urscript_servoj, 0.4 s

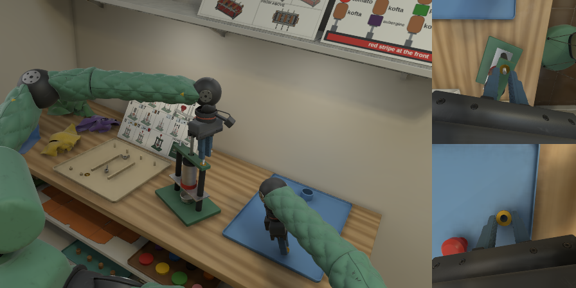R joints 31 109 -29 127 88 -93 -55, 472 -646 30, -5 -34 -94, -99 14 0, 27. L joints 122 -4 -89 81 -56 89 -39, 590 -347 252, -5 -7 -100, -81 58 0, 18. Torso joints 384. Base. Camera -399 -463 843, 87 7 -48, 14 -98 11
servoj([0.5369, 1.9106, -0.5119, 2.2210, 1.5402, -1.6312, -0.9612]) # right
rq_move(193) # right
servoj([2.1270, -0.0680, -1.5577, 1.4141, -0.9709, 1.5577, -0.6877]) # left
rq_move(214) # left
set_torso([0.384])
set_base([0.000, 0.000, 0.0000])

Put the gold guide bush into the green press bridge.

servoj([0.5406, 1.9124, -0.4864, 2.2187, 1.5564, -1.6516, -0.9745]) # right
rq_move(211) # right
servoj([2.1363, -0.0452, -1.5561, 1.4382, -0.9627, 1.5577, -0.6550]) # left
set_base([0.000, 0.000, -0.0003])
